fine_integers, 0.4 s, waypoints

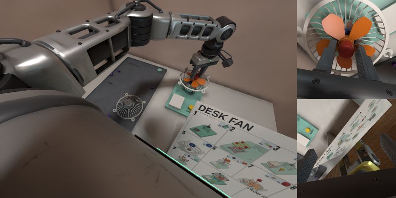R 325 -270 456, 0 0 -100, -58 -82 0, 110. L 549 30 145, 0 0 -100, -76 65 0, 35. Base. Head 32 57. Camera 99 37 507, 46 29 -84, 53 -85 0
32525,-27012,45566,-29918,9543,-23,11000,54870,2963,14475,-13137,28533,8,3459,0,0,0,5596,9971

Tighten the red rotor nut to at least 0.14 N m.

32521,-27041,45587,-29917,9538,-25,11000,54867,2923,14501,-24686,19410,-3,3459,-1,0,0,5596,9970
